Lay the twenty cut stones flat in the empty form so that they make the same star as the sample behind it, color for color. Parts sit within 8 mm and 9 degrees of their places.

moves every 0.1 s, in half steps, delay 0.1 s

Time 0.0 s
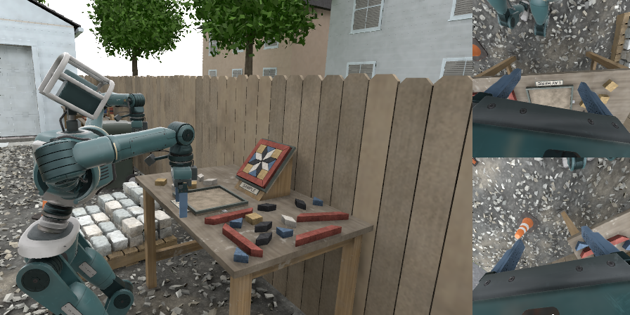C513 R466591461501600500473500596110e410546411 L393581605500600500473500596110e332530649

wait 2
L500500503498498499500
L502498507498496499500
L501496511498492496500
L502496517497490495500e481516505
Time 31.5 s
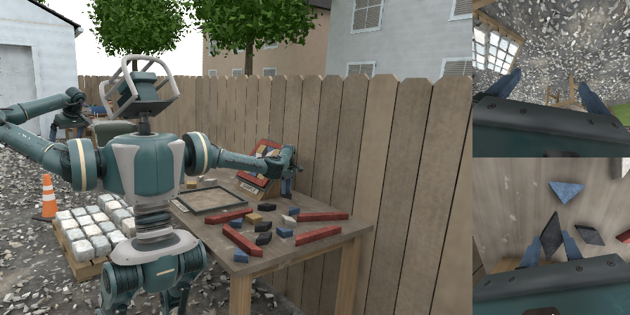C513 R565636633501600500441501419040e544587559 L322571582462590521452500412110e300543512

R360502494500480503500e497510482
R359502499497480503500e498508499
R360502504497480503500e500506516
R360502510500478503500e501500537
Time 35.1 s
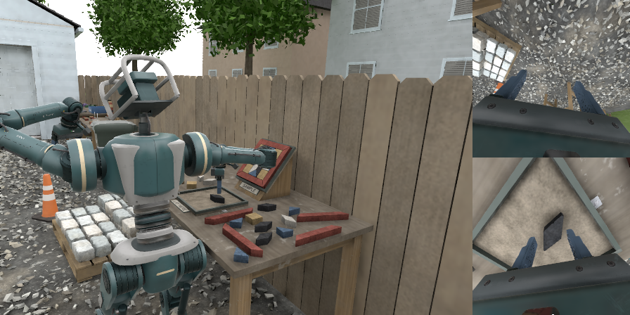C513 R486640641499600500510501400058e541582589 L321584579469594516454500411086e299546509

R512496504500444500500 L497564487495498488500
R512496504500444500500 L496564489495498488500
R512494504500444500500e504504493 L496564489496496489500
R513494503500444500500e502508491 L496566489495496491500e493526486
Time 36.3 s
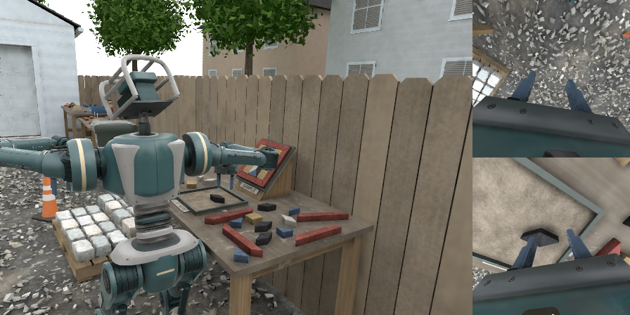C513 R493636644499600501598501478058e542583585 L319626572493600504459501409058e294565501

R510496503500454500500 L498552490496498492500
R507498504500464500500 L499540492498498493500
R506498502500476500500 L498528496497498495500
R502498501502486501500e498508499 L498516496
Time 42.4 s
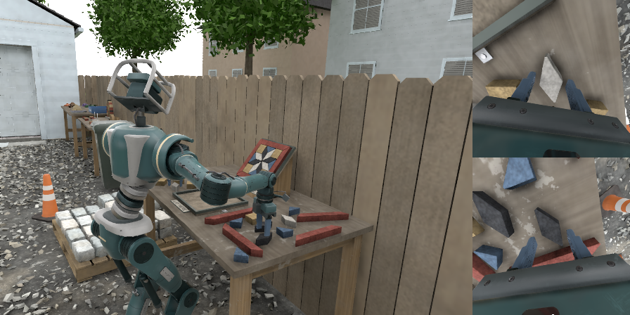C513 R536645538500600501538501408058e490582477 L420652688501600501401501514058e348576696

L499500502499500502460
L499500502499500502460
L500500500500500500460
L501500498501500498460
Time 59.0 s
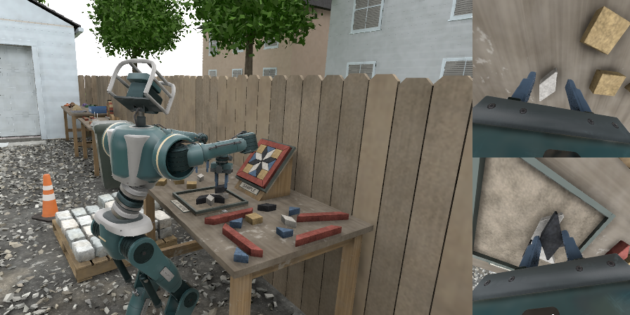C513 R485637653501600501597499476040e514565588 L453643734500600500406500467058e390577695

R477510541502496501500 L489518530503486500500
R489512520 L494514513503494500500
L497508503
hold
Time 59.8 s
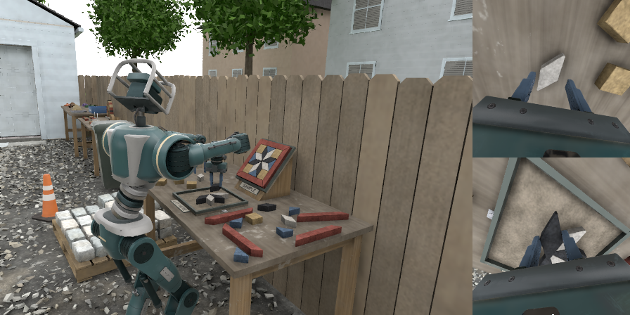C513 R481639661501600501598500478040e510567593 L451646740500600501409501458058e392580694

R498522499 L505532504
R501528498 L502522501500498500460
R500530497 L500512500500500500460
R501524498 L500504500500500500460
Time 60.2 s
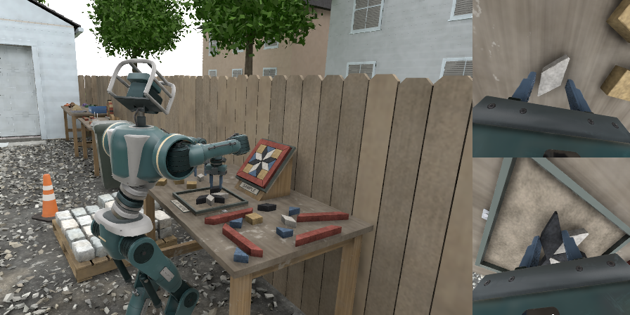C513 R481644661501600501598499479040e510570594 L452652741500600501409501458048e395583693

R503518497 L500500500500500500460
R501512498 L500500500500500500490
R501508498 L500500500500500500490
R500504500 L500500500500500500490
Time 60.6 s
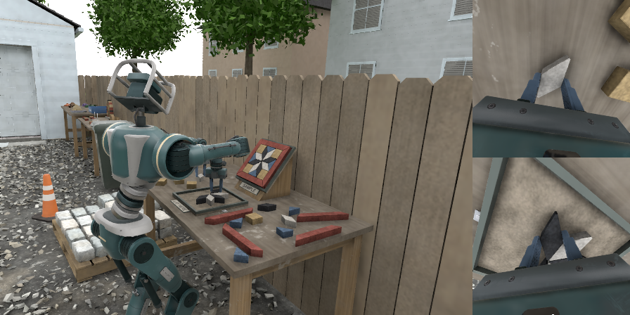C513 R481648660501600501598499479040e510572594 L452652741500600501409501458040e395583693

R500502500
hold
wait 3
R500502500500500500510 L500500500500500500504
hold
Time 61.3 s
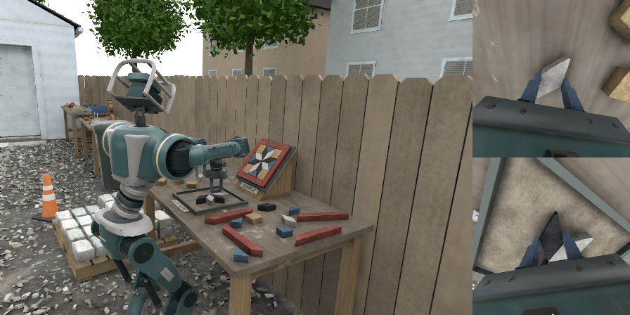C513 R481648660501600501598499479040e510572594 L452652741500600501409501458040e395583693

hold
hold
R501488498 L500488500
R505468497500502500500 L500464500
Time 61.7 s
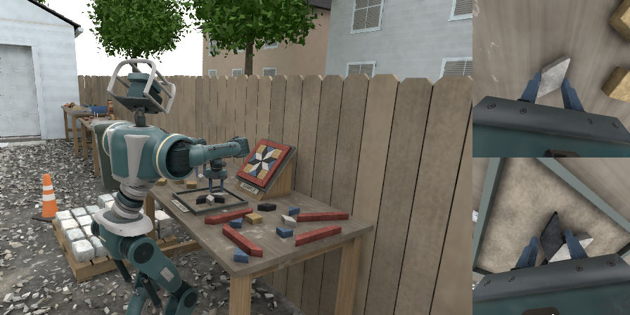C513 R481647660501600501598499479050e510572594 L452652741500600501409501458040e395582693

R526458487500510500508 L504442485
R555464467500520500500 L510430459500498500500
R579478454500528500500 L517440431
R590490447500532500500 L523464405500496500500
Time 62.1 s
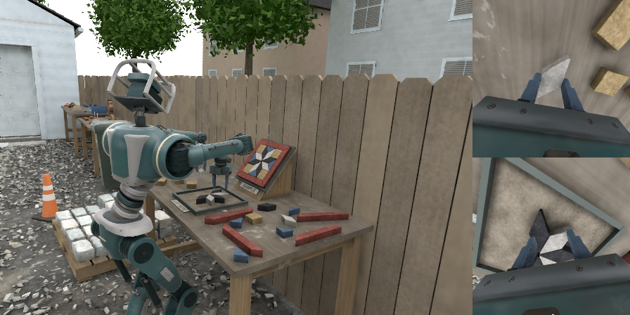C513 R491640654501600501594499467058e516567585 L454639733500600502410501457040e388575696

R591498445500532500500 L527488391500494500500
R591500445500532500500 L527496385
R590500447498532499500 L528498386499496502500e504486498
R590500447498532499500 L527498385499494502500
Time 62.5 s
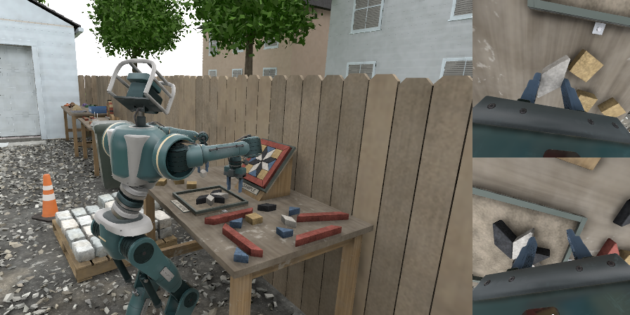C513 R508640644501600501585500448058e522567574 L458637712501600502411501455040e385572697

R590500447500532500500e518494443 L528500383
R591500445500532500500 L527498385498496499500
R590500447500532500500 L527498385498494499500
R590502447500532500500 L528500386500494500500
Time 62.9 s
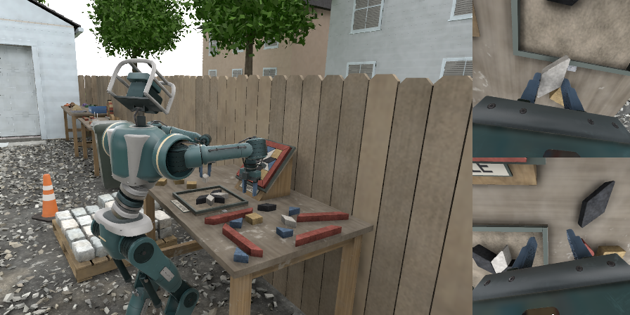C513 R528640633501600501570500429058e526566561 L464638688501600501413501451040e389570695

R585506450498530499500 L526502392500496500500
R572512456498526499500 L522504407500496500500
R551516469500518500500 L516508430
R530520483500510500500 L511512455497498500500
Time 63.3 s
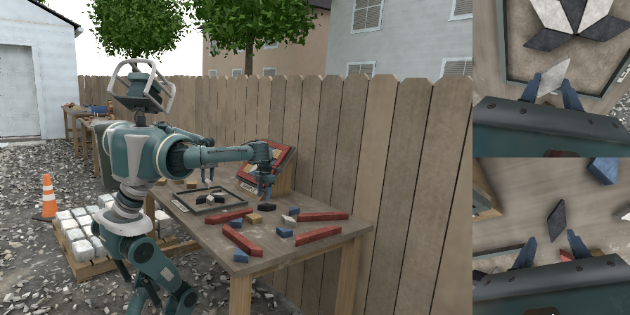C513 R545642623501600500553500415058e528569551 L469639665500600502414501448040e400571691

R514516493 L506510477
L502504491
hold
hold
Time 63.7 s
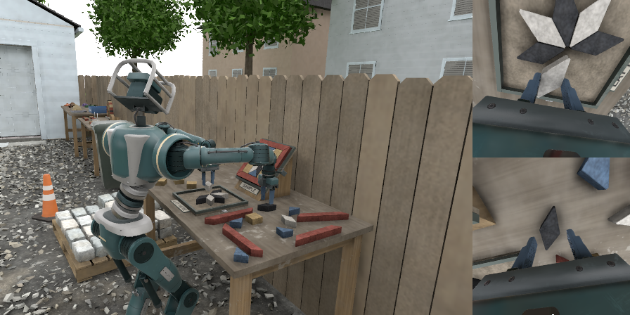C513 R547644622501600500552500414058e528570551 L470640661500600501415501448040e401571691

hold
R497514503500502500500 L499506502500500500490
R499528504500504500500 L497516500
R499532502 L500526500
R500524500500502500460 L502530501
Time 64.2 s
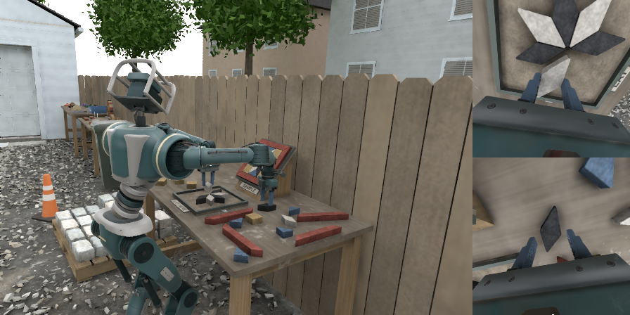C513 R547648622501600500550500414058e528572553 L469642662500600500415501448040e401573691

R500512500500500500460 L503528500
R500504500500500500460 L503526500
R500500500500500500460 L503520500
R500500500500500500490 L502512501
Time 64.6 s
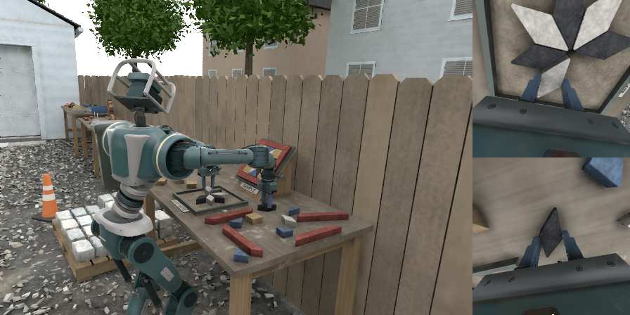C513 R547650622501600500550500413041e528573553 L470649662500600500415501448040e403576690

R500500500500500500490 L500506500
R500500500500500500490 L500504500
hold
hold
hold
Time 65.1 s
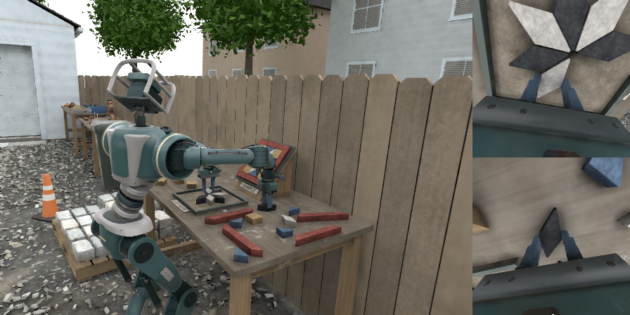C513 R547650622501600500550500413040e528573553 L470650662501600500415501448040e403577690

hold
R500500500500500500504 L500502500500500500510
hold
hold
hold
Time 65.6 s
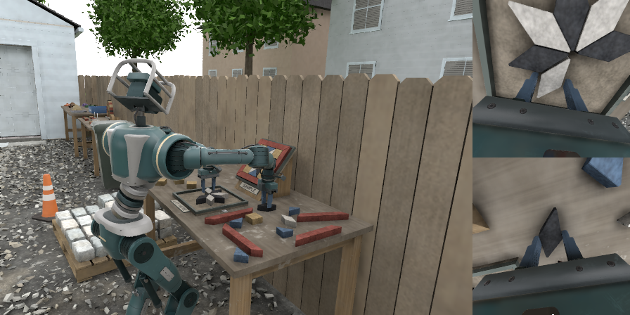C513 R547650622501600500550500413040e528573553 L470650662501600500415501448050e403577690

R500486500 L499488502
R500460500 L496468505
R482436509500506500500e501486493 L479458522500502500526e474470513
R449428521500514500500e497462503 L454464550500504500500
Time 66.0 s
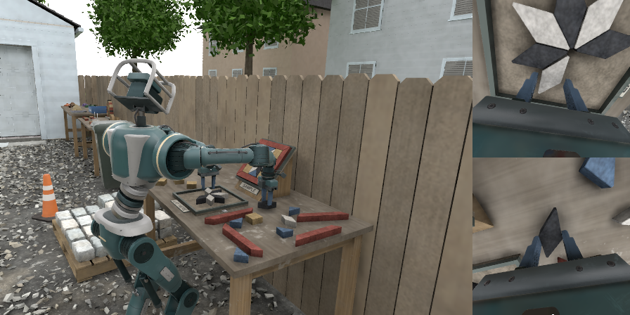C513 R546643623501600500549500413040e528571552 L468645663501600501414501448050e400573691

R415442534500520500500e495456516 L436476572500504500500
R391468545500526500500e492466532 L430488580500506500500
R378494548500528500500e489482548 L430498580500506500500
R376498551502530501500 L430500580500506500500
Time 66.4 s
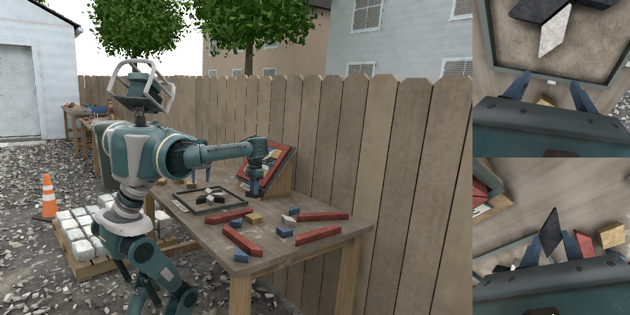C513 R524635631501600500533499405040e526563558 L454642679501600500412501452076e383571697

R374496550502530501500 L427500580502506501500
R374498550500532500500 L427502580500506503500
R377500549500532500500 L429502581499506502500
R377498549502530501500 L429500581500506500500
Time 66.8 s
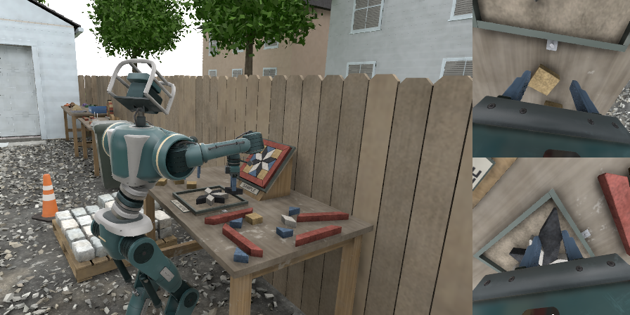C513 R498635641501600500510500401040e521562573 L439642697500600500410500456076e366571699

R374498550502530501500e454490584 L427500580500506500500
R375498548500530500500 L428500578500506500500
R385500546500530500500 L433506572
R400502540502526501500 L444512563502504501500
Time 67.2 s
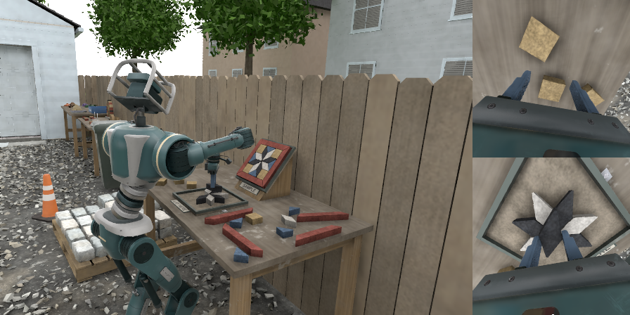C513 R472635652502600500489500401040e511560591 L424642713501600500409501459076e352572697

R423506530502520501500 L460516545502504501500
R451512519500512500500 L477518525
R476512511500506500500 L490516512
R492506504
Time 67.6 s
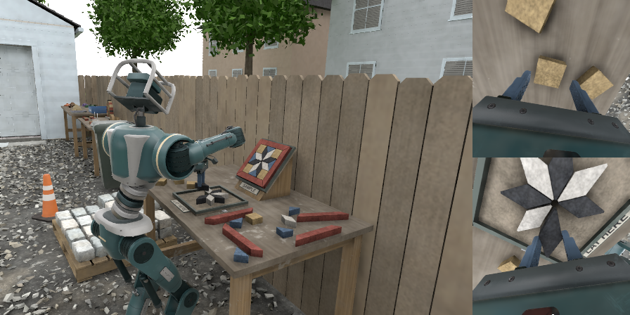C513 R460638656501600500479500402040e503562599 L418646720500600500408500461076e349574697

hold
hold
hold
R501506498500500500490 L506514499500504500500e507500504
R503516497 L508528499500506500500e515502504
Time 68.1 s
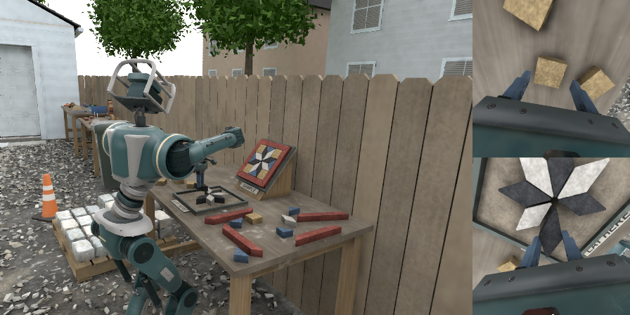C513 R460638656501600500478500402040e503562599 L419646720500600501408500461076e350574697

R503526497 L506530499
R501530498 L502522501500502500460
R500530500 L500510500500500500460
R502526501 L500502500500500500460
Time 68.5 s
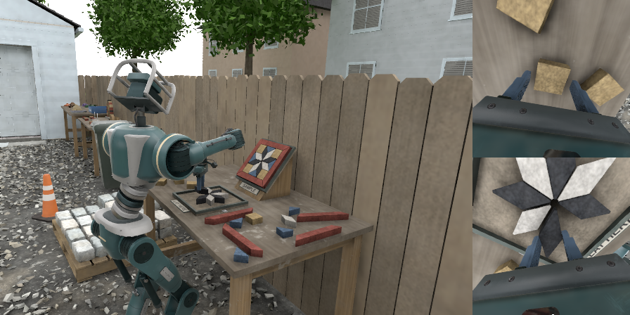C513 R460644656501600500478500402040e503565600 L420652720500600500407500464067e351575697

R504518501 L501500498500500500460
R502512501 L500500500500500500490
R502506501 L500500500500500500490
R500504500 L500500500500500500490
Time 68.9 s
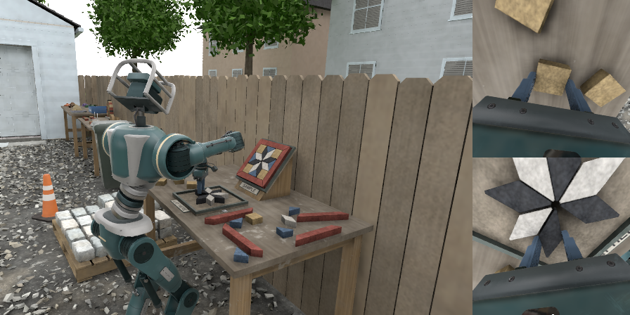C513 R461648656501600500478500402040e503567600 L420652720500600500407500464058e351575697

hold
hold
R500500500
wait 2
R500500500500500500510 L500500500500500500504
hold
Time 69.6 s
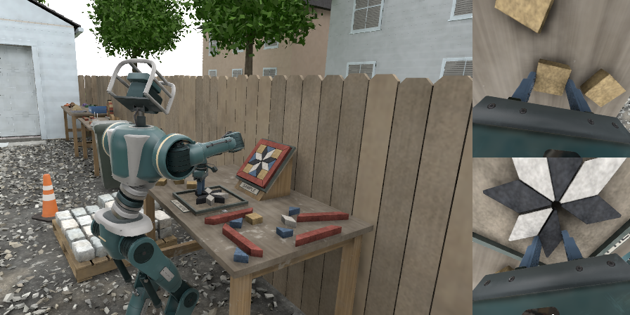C513 R461648656501600500478500402040e503568600 L420652720500600500407500464058e351575697

hold
hold
R504488498 L500486500
R514466496500498500500 L500464500
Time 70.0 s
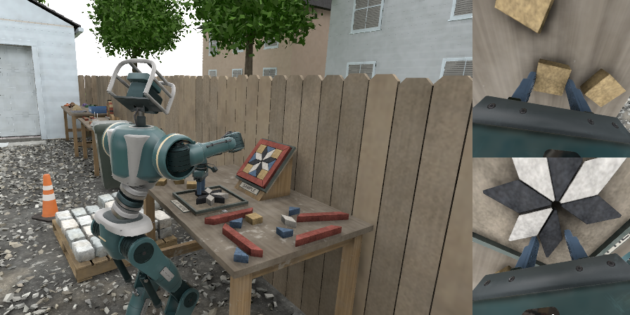C513 R461648656501600500478500402050e503567600 L420652720500600500407500464058e351575697

R543456486500492500508 L507440485
R582466469500484500500 L519428461500498500500
R613482460500478500500 L533438434500496500500
R624496456500476500500 L546464409500496500500
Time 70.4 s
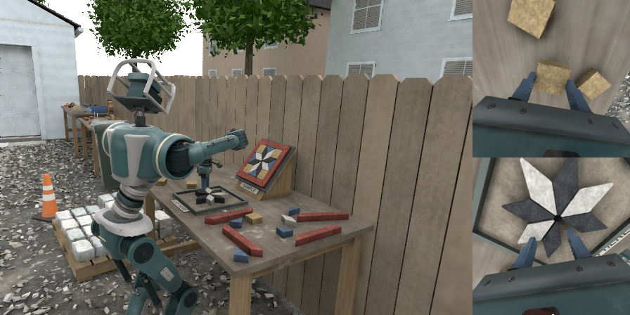C513 R473640652501600500486501401058e513563589 L422640715500600501407500463058e351571697

R624500456500476500500 L552488395500494500500e539486506
R621502457500478500500e541500425 L555496392500494500500
R622500455500476500500 L554498389500494500500
R624500456498476499500 L554498389500494500500
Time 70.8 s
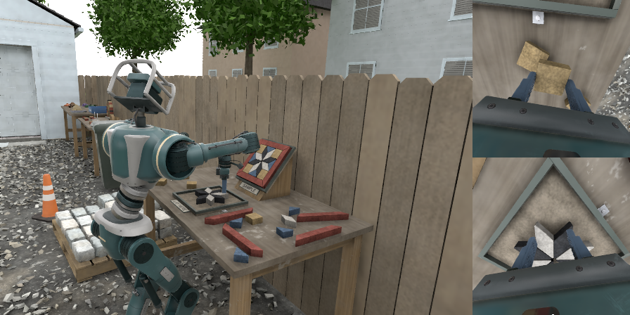C513 R499640643501600501504501400058e522563572 L433637693500600501409500459058e361568698

R622502458498476499500 L554498389500494500500
R622502458500476500500 L554500389498494499500
R622500455500476500500 L553500391498494499500
R622500455498476499500 L553498391
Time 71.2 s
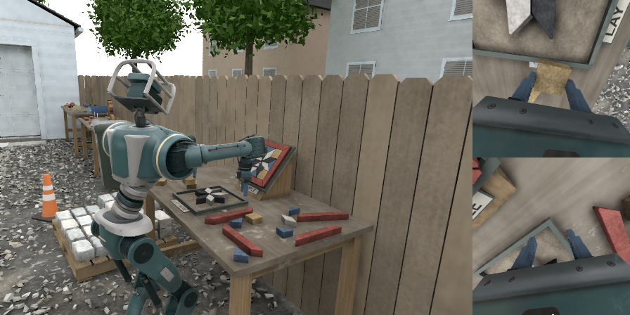C513 R522640635500600500519500402058e526566562 L442637672500600501410500456058e374568698

R621502457498476499500 L554498389500496500500e603494475
R622500458501476498500 L554498389500494500500e605494467
R624500456501476498500 L554498389498492499500e605500457
R622502455498476499500 L553498388498494499500e601504449
